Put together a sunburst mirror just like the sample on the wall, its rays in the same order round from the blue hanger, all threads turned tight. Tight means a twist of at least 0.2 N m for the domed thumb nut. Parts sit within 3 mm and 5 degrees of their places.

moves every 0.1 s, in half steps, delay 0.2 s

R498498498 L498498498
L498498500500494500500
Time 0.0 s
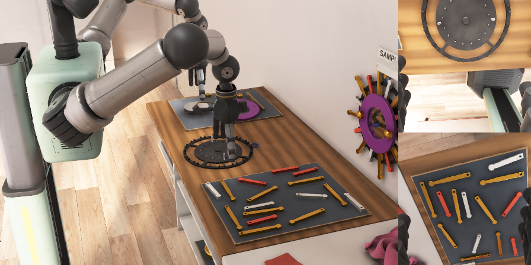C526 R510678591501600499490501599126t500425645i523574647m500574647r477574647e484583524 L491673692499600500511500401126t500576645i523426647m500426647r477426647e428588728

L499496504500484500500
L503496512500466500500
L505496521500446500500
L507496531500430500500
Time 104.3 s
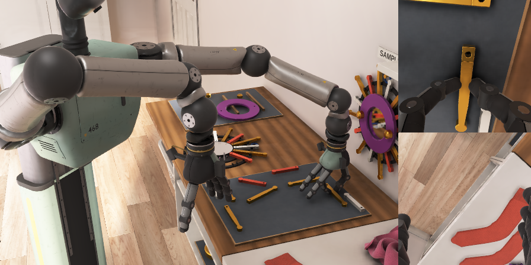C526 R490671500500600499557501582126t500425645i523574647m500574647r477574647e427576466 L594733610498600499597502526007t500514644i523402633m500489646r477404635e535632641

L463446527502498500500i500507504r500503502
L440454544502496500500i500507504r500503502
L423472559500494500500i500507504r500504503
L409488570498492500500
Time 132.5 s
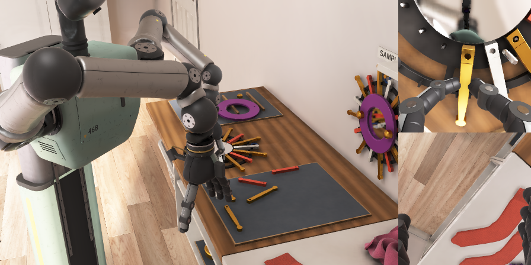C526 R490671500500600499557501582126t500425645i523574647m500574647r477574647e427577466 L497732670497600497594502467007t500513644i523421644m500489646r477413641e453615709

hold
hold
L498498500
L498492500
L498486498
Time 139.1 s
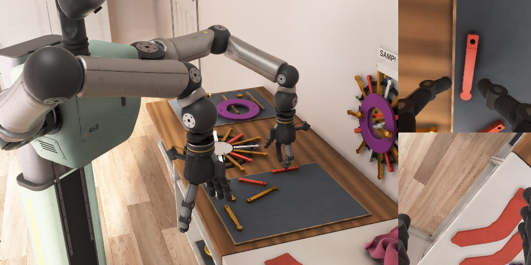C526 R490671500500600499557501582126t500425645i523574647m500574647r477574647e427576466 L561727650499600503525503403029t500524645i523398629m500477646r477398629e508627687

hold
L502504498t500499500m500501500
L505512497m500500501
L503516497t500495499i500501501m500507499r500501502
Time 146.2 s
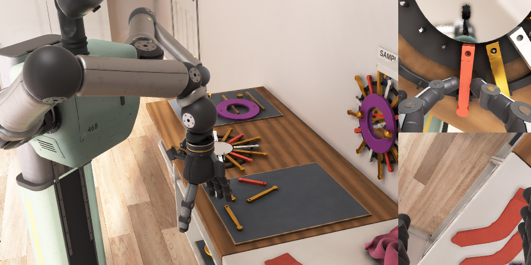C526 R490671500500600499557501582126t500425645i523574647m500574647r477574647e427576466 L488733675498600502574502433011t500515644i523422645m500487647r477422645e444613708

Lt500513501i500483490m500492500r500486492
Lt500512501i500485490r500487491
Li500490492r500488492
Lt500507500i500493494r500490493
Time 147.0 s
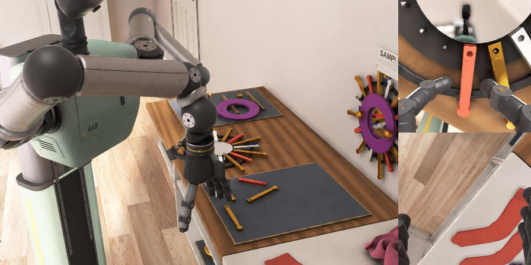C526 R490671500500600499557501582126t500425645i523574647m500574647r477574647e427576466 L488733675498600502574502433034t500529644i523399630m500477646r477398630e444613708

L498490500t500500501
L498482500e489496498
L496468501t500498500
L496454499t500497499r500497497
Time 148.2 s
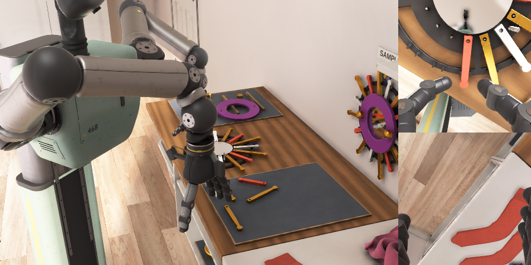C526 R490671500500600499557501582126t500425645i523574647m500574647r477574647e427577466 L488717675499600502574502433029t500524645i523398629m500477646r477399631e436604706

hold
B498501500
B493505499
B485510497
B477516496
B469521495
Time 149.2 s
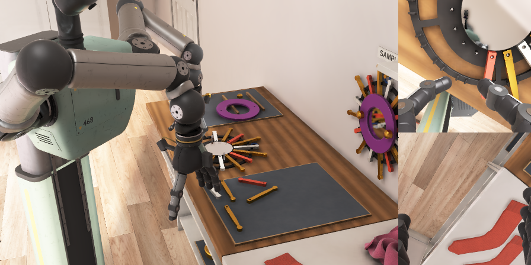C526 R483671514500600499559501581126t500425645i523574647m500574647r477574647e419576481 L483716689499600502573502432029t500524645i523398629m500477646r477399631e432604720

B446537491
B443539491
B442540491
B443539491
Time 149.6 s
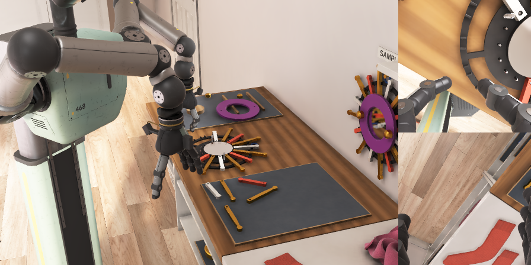C526 R472671537500600499561501579126t500425645i523574647m500574647r477574647e407577506 L477716712499600502571502430029t500524645i523398629m500477646r477399631e426604745

B446537491
B448536492
B453533492
B457529493
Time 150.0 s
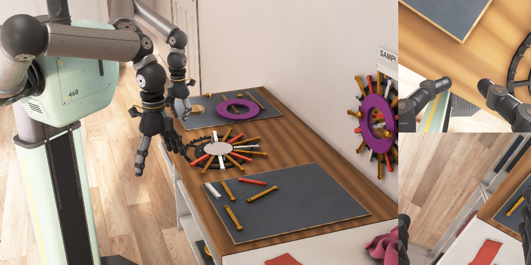C526 R462671560500600499563501578126t500425645i523574647m500574647r477574647e395577534 L470717736499600502570502428029t500524645i523398629m500477646r477399631e420604772

B463525494
B469521495
B476517496
B484511498
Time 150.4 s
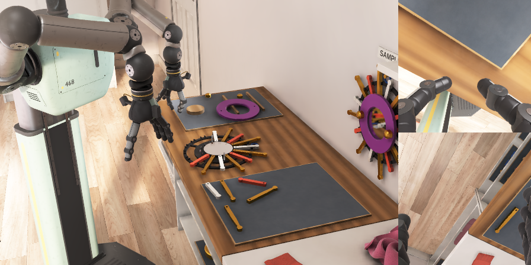C526 R452671584500600499564501576126t500425645i523574647m500574647r477574647e386577556 L465717759499600502568502427029t500524645i523398629m500477646r477399631e417604793

B491505499
hold
hold
hold
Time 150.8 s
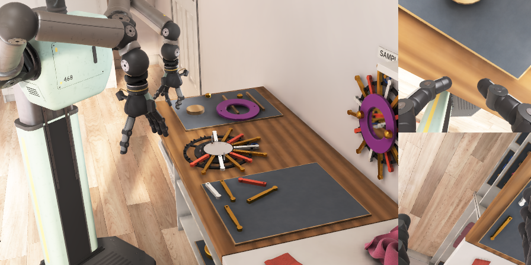C526 R449671592500600499565501576126t500425645i523574647m500574647r477574647e382577565 L463717767499600502567502426029t500524645i523398629m500477646r477399631e415604802

hold
hold
hold
hold
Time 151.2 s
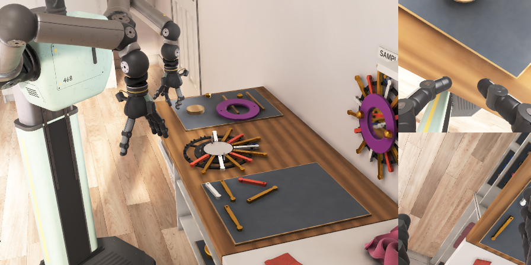C526 R449671591500600499565501576126t500425645i523574647m500574647r477574647e382577564 L463716766499600502567502426029t500524645i523398629m500477646r477399631e415604802

hold
hold
L498498498
L502498491500498500500
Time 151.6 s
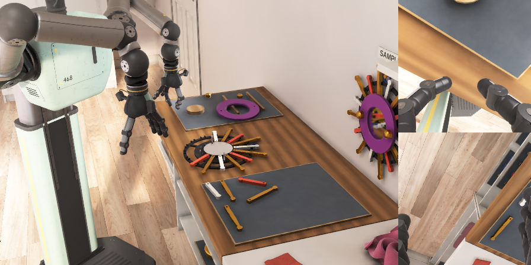C526 R448671592500600499565501576126t500425645i523574647m500574647r477574647e382577565 L463716766499600502567502426029t500524645i523398629m500477646r477399631e415604802

L510498479500494500500
L519498457500490500500
L530498436500486500500
L541498412500484500500e618532495
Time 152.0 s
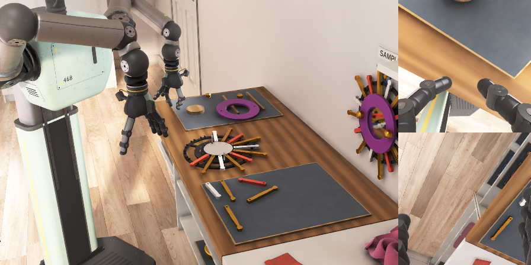C526 R448671592500600499565501576126t500425645i523574647m500574647r477574647e382577565 L464716764499600502569502428029t500524645i523398629m500477646r477399631e418605802

L548500397500482500500e640546484
L554498387500480500500i500499500e653550469
L552496387500478500500e652542449
L551498382500478500500e650542431
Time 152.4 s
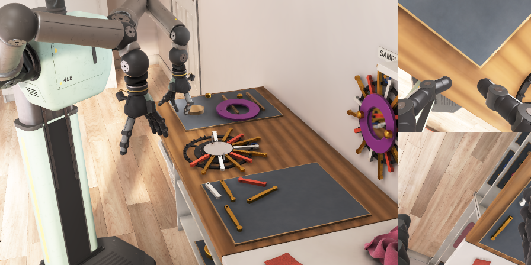C526 R449671591500600499565501576126t500425645i523574647m500574647r477574647e382577565 L473717746499600502577502436029t500524645i523398629m500477646r477399631e442611801

L548500380500478500500
L548498378500478500500
L546496381498480500500
L544498379498480500500e596536392
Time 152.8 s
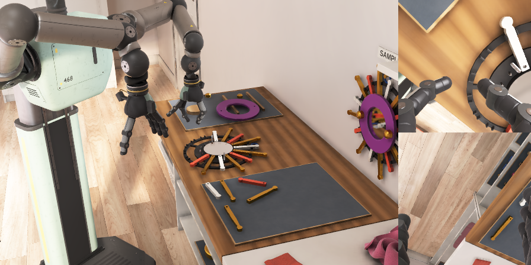C526 R449671591500600499565501576126t500425645i523574647m500574647r477574647e382577565 L485717721498600502586503449029t500524645i523397629m500477646r477399631e473621786

L542498379500480500500e586516384
L543496375500480498500e578492375
L537498376500480498500e565474374
Re504504501 L535496377500478498500e552460371
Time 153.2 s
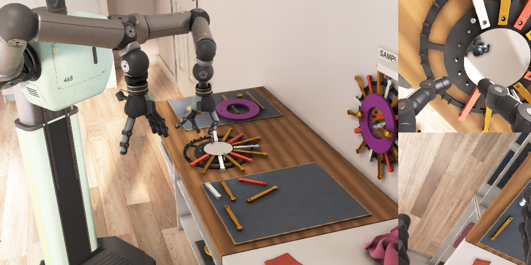C526 R449671592500600499565501576126t500425645i523574647m500574647r477574647e382576565 L494717698497600501592503461029t500524645i523397629m500477646r477399631e494629763

L533496377500478500500e539450368
L531496378500480500500e525444361
L529498378500480498500e513458370
L525498375498480498500
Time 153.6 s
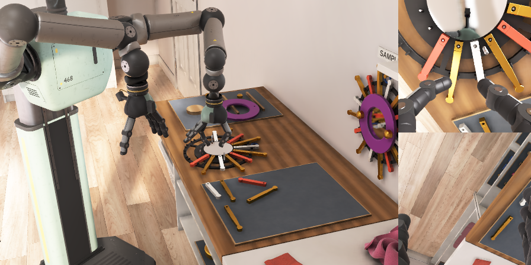C526 R449671591500600499565501576126t500425645i523574647m500574647r477574647e382577564 L504717667497600501598503479029t500524645i523397629m500477646r477399631e506621735

L522496372498480500500
L516496375500480500500
L512498372500480498500
L507498369498480498500
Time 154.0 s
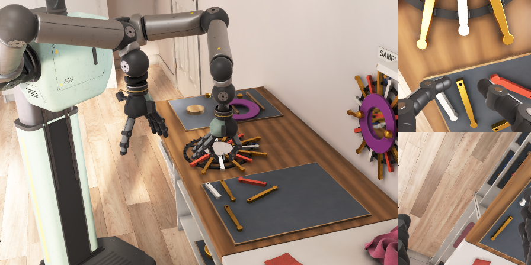C526 R449671591500600499565501576126t500425645i523574647m500574647r477574647e382577565 L510717644498600501600502492029t500524645i523397629m500477646r477399631e507616707

L503500370498480498500
L498510377500480498500
L494522384500480500500e414524358
L492540401500482500500e398540368
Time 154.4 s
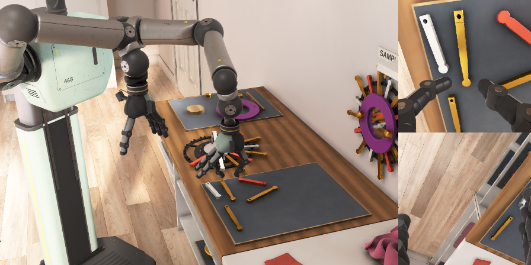C526 R449671591500600499565501576126t500425645i523574647m500574647r477574647e382577565 L513717612497600500600503509029t500524645i523397629m500477646r477399631e499619679

L494550421500484498500e390562388
L494548448500488498500e402568420
L496528466497494497500e425560450
L497514486e457540475
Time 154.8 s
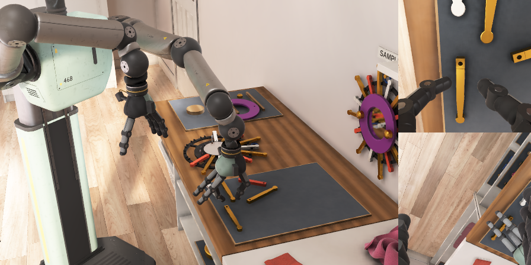C526 R448671591500600499565501576126t500425645i523574647m500574647r477574647e382577565 L512725590496600501597503523029t500524645i523397629m500477646r477399631e478628652

L498506500
hold
hold
hold
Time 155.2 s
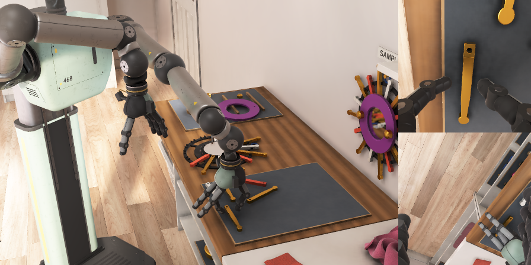C526 R448671591500600499565501576126t500425645i523574647m500574647r477574647e382576564 L511729584498600500597502526029t500524645i523397629m500477646r477399631e468636645

hold
L497498507500498500500t500497500m500502500r500498498
L498502509500496500500t500498500e507498505
L498508509t500494499i500502502m500509498r500500499
L497514507t500498500i500500499m500502500r500498498
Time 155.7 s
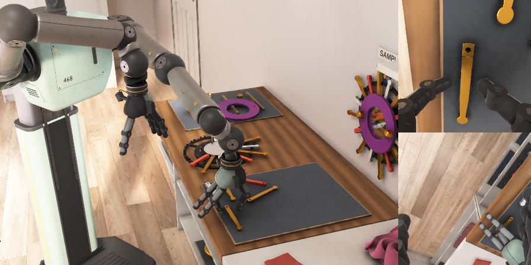C526 R448671591500600499565501576126t500425645i523574647m500574647r477574647e382577564 L511729584498600500596502527028t500523645i523397629m500478646r477400631e468636645

L495514505t500496499i500501500m500505499
L495512505t500501500i500499499m500498501r500497498
Li500496496
Lt500502501i500496496r500496496
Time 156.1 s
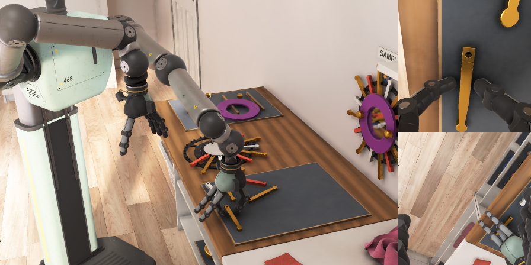C526 R448671591500600499565501576126t500425645i523574647m500574647r477574647e382577564 L511732585498600500596502527020t500520644i523400631m500482646r477402633e469637645

L497502505498500500500i500496497r500497497
Lr500498498
Lt500502501
Lt500501501i500499499m500501500
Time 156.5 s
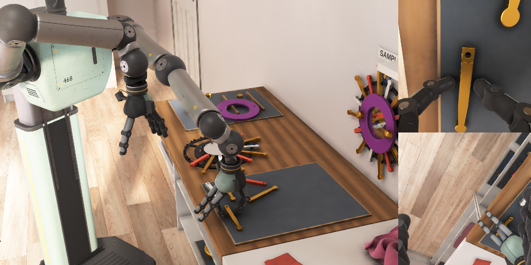C526 R448671591500600499565501576126t500425645i523574647m500574647r477574647e382577564 L512733585498600499596502528021t500520644i523399631m500481646r477398629e469638646

L495500505500502500500t500497501m500505500
hold
L497500505t500496500m500505500
L495500503t500495500m500505500
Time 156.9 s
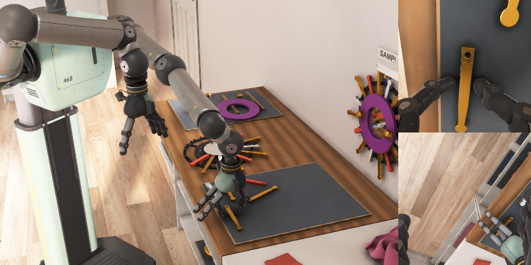C526 R448671591500600499565501576126t500425645i523574647m500574647r477574647e382577564 L512733585499600500596501527018t500519645i523397629m500483646r477398629e469637646

Lt500495500m500505500
L495500505m500505500
Lt500497499i500501501m500505498
Lt500491496i500505504m500514493r500504504
Lt500485493i500506505m500522488r500506505
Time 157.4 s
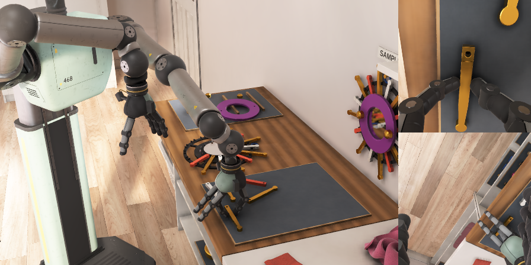C526 R448671591500600499565501576126t500425645i523574647m500574647r477574647e382577564 L512733585499600500596502527010t500515645i523397629m500488647r477398629e469637646

Lt500484492i500506505m500523487r500506505
Lt500484493i500506505m500524488r500506505
L495498505i500506505r500506505
L495488507i500507505r500507505
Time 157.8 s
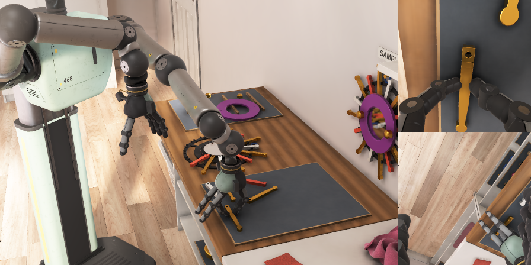C526 R448671591500600499565501576126t500425645i523574647m500574647r477574647e382577564 L512733585498600500596502527007t500514644i523403634m500489646r477403634e469637646

L496476511500502500500i500507505
L493458524500508500500
L487446540500516500500i500505503r500505503
L481452562500526500500i500503501r500506503
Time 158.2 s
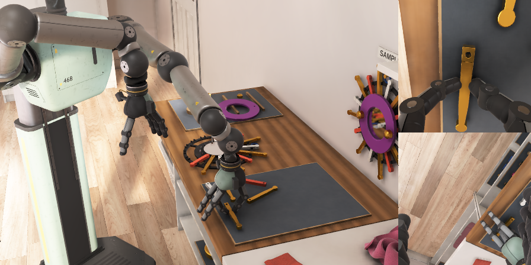C526 R448671591500600499565501576126t500425645i523574647m500574647r477574647e382577564 L511730585498600500597502525007t500514644i523410639m500489646r477410639e470635646

L476468582500536502500e589456592
L469484597500540502500i500503501r500505502e577480601
L464494611500544500500i500505503r500505502e571482611
L462498620500546500500i500506503r500505502
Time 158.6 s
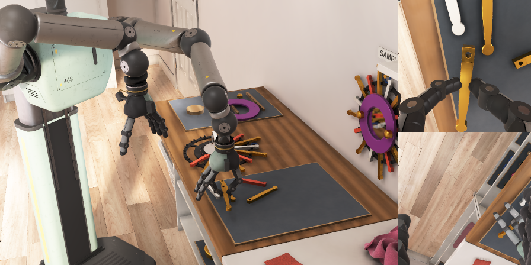C526 R448671591500600499565501576126t500425645i523574647m500574647r477574647e382577564 L508722597499600500600501508007t500514644i523415642m500489646r477416642e489622663

L460500620500546502500
L462498620500546502500
L462500620502546502500i500502501
L462502620502544502500
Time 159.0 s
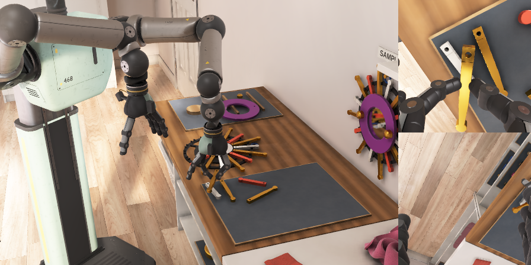C526 R448671591500600499565501576126t500425645i523574647m500574647r477574647e382577564 L501721621499600500597501475007t500514644i523420644m500489646r477421644e503617688

L462500620502544502500
L465498615502544500500
L463498617502546500500
L464498613500544500500
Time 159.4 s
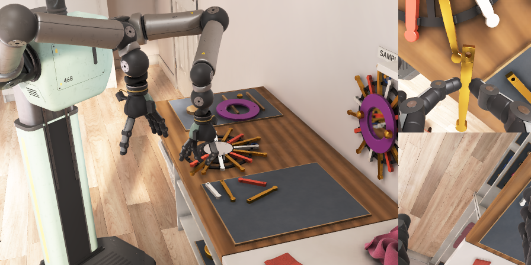C526 R448671591500600499565501576126t500425645i523574647m500574647r477574647e382577564 L492721650499600501580502440007t500514644i523422645m500489646r477421644e507615710

L466500610500544502500
L470502593502540502500
L476504573502534500500
L483516549502524500500
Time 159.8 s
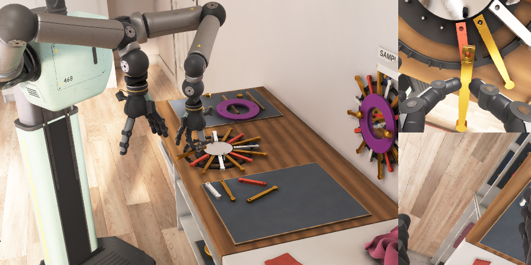C526 R448671592500600499565501576126t500425645i523574647m500574647r477574647e382577564 L485721674499600501557502418007t500514644i523422645m500489646r477421644e506616732

L490528527502512500500
L494530512500504500500
L498522502500502500500
L498512500
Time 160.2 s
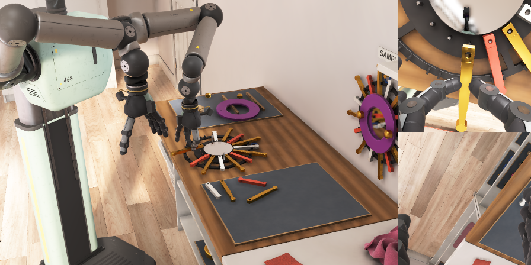C526 R448671591500600499565501576126t500425645i523574647m500574647r477574647e382577564 L482726683499600502543502410007t500514644i523422645m500489646r477421644e504619742

L498504498
hold
hold
L502502500498500500500
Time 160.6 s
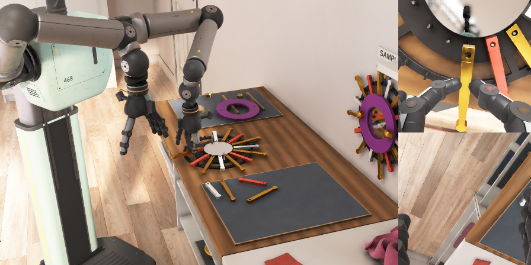C526 R449671591500600499565501576126t500425645i523574647m500574647r477574647e382577564 L482729683499600502543503410007t500514644i523422645m500489646r477421644e504621742

L504508499
L502510500498498502500
L500508500
L498506500500500500500
L498506498
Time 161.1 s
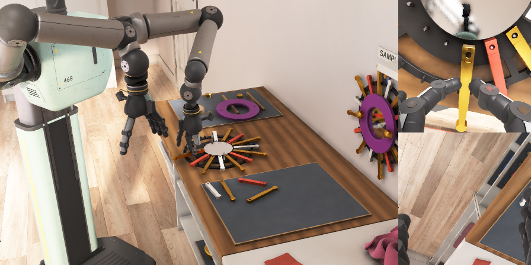C526 R449671592500600499565501576126t500425645i523574647m500574647r477574647e382577564 L483730683498600501543502410007t500514644i523422645m500489646r477421644e504622743

L498508498
L498506500e502512500
L498504500e499516504
Le497516503
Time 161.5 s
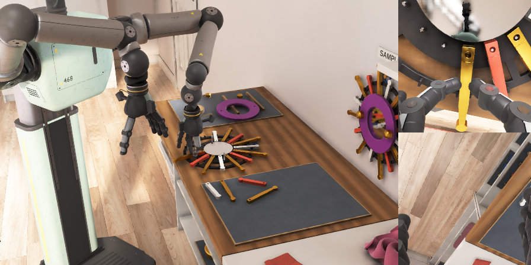C526 R449671591500600499565501576126t500425645i523574647m500574647r477574647e382577564 L483732683498600501543502410007t500514644i523422645m500489646r477421644e504623742

L498500500
hold
hold
hold
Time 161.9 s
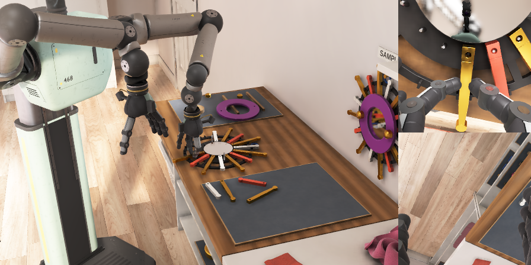C526 R449671592500600499565501576126t500425645i523574647m500574647r477574647e382577564 L483733683498600501543502410007t500514644i523422645m500489646r477421644e504625743

Lt500488495m500518491
Lt500496499m500507498
L498500498t500501500m500499500
hold
Lt500501500
Lm500500499
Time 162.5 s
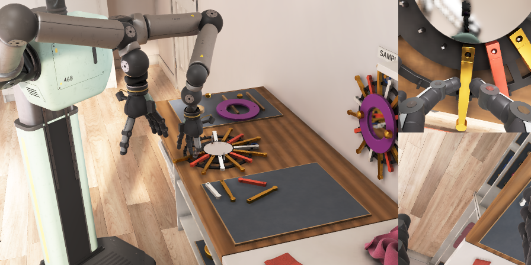C526 R449671592500600499565501576126t500425645i523574647m500574647r477574647e382577564 L483733683498600501543502410008t500514645i523422645m500488647r477421644e504625743

Lt500503500m500498500
Lt500508500i500492496m500492500r500492496
Lt500510500i500486492m500490500r500487493
Lt500507500i500486492m500492500r500486492
Lt500503500i500487491m500496500r500487492
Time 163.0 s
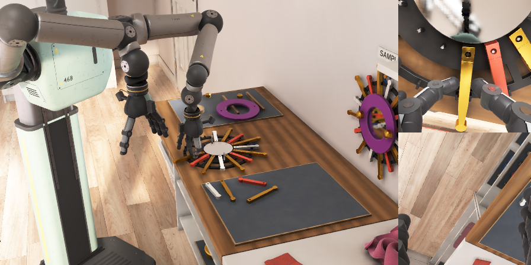C526 R449671591500600499565501576126t500425645i523574647m500574647r477574647e382577564 L483733683498600501543502410015t500518645i523421645m500485646r477420644e504625743

Li500488491r500489492
Li500490492r500491493
Lr500494495
L498496500r500496497
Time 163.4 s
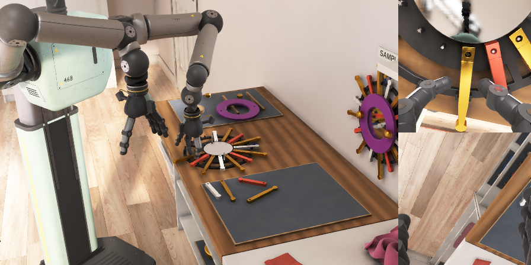C526 R449671591500600499565501576126t500425645i523574647m500574647r477574647e382577564 L483733683498600501543502410029t500524645i523406636m500478646r477406636e504626743

hold
L498494500
L496486501
L498474498502498498500
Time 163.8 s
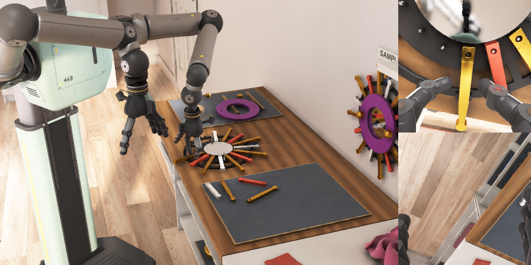C526 R449671591500600499565501576126t500425645i523574647m500574647r477574647e382577564 L483733683498600501543502410029t500524645i523398630m500478646r477397629e504625743

L500458490502492498500
L503448477502482498500
L508460455500464500500
L513476433500448500500
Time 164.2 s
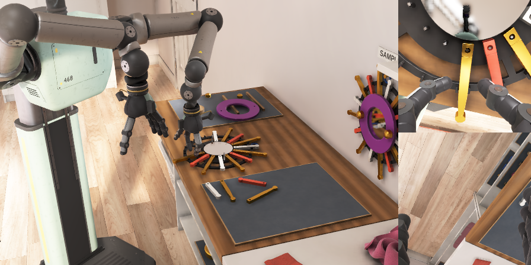C526 R449671592500600499565501576126t500425645i523574647m500574647r477574647e382577564 L483728682499600502546502411029t500524645i523398630m500478646r477397629e504623743

L520488407500434500500e518490408
L522496390500424502500e515496394
L524498382500422502500e510500391
L526496379500422500500
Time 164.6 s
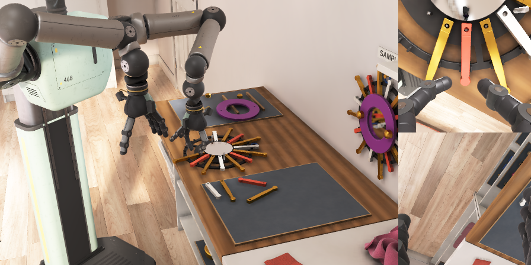C526 R449671592500600499565501576126t500425645i523574647m500574647r477574647e382577564 L487722668499600501575502434029t500524645i523398630m500478646r477397629e507620730

L526498379500420500500
L523506388500422500500
L520514401498428498500
L515526423498440498500
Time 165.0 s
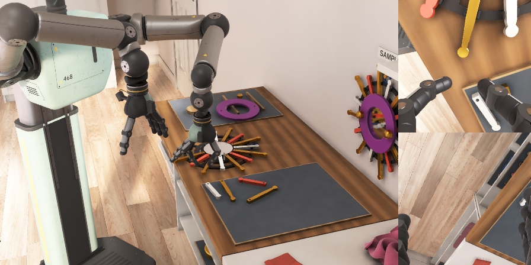C526 R448671591500600499565501576126t500425645i523574647m500574647r477574647e382576564 L493722642497600501599503487029t500524645i523398630m500478646r477397629e507621707

L511526448500456498500
L506518472500474498500
L501510487498488500500
hold
